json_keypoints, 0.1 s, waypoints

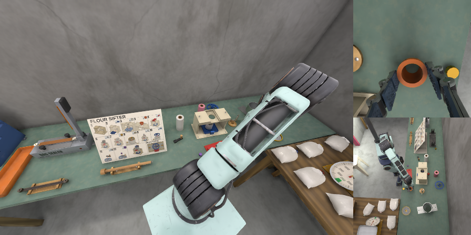R 149 -557 61, 0 0 -100, -100 0 0, 53. Base. Camera -12 93 727, 58 -36 -73, -52 -85 0
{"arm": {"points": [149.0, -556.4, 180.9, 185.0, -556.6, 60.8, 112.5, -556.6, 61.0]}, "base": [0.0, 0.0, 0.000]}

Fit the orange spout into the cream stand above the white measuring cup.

{"arm": {"points": [156.1, -540.7, 215.9, 187.9, -540.9, 95.9, 124.0, -541.3, 95.9]}, "base": [0.0, 0.1, 0.000]}
